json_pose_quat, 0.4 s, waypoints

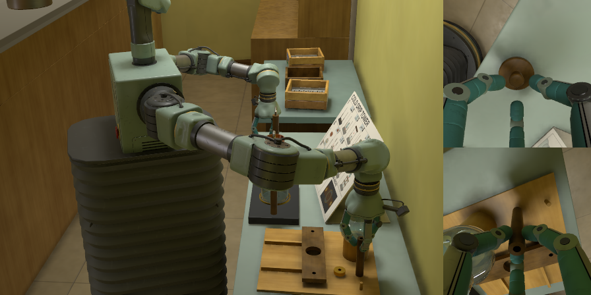R 476 -454 107, 0 0 -100, -96 -29 0, 16, tips 0 -15 147, 13 8 147, -15 9 147. L 482 320 64, 0 0 -100, 71 71 0, 34, tips 0 25 146, 21 -13 146, -22 -13 147. Base. Camera -118 -1537 933, 20 88 -42, 97 -24 -4
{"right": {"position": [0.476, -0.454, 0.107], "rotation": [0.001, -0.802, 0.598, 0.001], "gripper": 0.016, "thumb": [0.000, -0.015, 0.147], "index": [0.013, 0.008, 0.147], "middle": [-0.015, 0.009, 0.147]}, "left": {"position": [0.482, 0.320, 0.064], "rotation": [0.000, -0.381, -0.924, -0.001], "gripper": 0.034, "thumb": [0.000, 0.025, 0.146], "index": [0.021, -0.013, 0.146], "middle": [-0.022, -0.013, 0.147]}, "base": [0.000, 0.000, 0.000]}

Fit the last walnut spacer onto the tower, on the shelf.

{"right": {"position": [0.476, -0.455, 0.120], "gripper": 0.000, "thumb": [0.000, 0.002, 0.137], "index": [-0.009, -0.005, 0.132], "middle": [0.007, -0.004, 0.132]}, "left": {"position": [0.483, 0.319, 0.064], "middle": [-0.022, -0.013, 0.146]}}
